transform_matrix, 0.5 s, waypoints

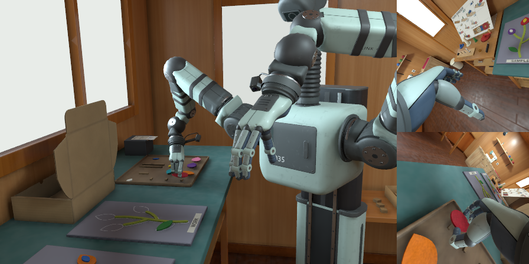R 125 -475 28, 1 2 -100, 70 72 2, 22, tips 14 15 91, 13 63 91, 6 37 56, -8 35 50. L 503 164 292, 0 0 -100, -100 0 0, 81, tips 13 10 103, 18 -89 104, 3 -89 105, -11 -90 102. Base. Camera 971 526 475, -67 -71 -21, -72 69 -3
right matrix: -0.716 0.698 0.012 0.125 0.698 0.716 0.017 -0.475 0.004 0.021 -1.000 0.028; gripper: 0.022; thumb: 0.014 0.015 0.091; index: 0.013 0.063 0.091; middle: 0.006 0.037 0.056; ring: -0.008 0.035 0.050
left matrix: 0.000 -1.000 0.000 0.503 -1.000 0.000 0.002 0.164 -0.002 0.000 -1.000 0.292; gripper: 0.081; thumb: 0.013 0.010 0.103; index: 0.018 -0.089 0.104; middle: 0.003 -0.089 0.105; ring: -0.011 -0.090 0.102
base: 0.000 0.000 0.000

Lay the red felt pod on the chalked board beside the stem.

right matrix: -0.678 0.735 0.012 0.281 0.735 0.678 0.010 -0.446 -0.001 0.016 -1.000 0.060; gripper: 0.007; thumb: 0.013 0.017 0.090; index: 0.013 0.060 0.091
left matrix: 0.000 -1.000 0.001 0.504 -1.000 0.000 0.001 0.164 -0.001 -0.001 -1.000 0.292
base: 0.000 0.000 0.001
